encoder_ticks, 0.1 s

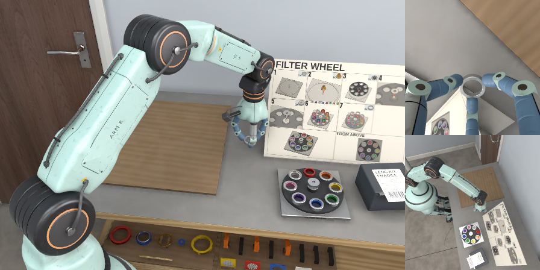R joints 42 42 77 6 56 -49, 431 -398 76, -1 1 -100, 100 6 -1, 33, tips 0 -24 146, 21 12 146, -22 12 146. Torso joints 281. Base. Camera -483 -313 829, 78 5 -63, 5 -100 -2
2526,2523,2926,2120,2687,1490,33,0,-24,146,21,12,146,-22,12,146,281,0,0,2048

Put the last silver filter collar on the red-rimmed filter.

2580,2555,2873,2120,2714,1410,18,0,-14,142,9,4,141,-9,4,141,281,0,0,2048
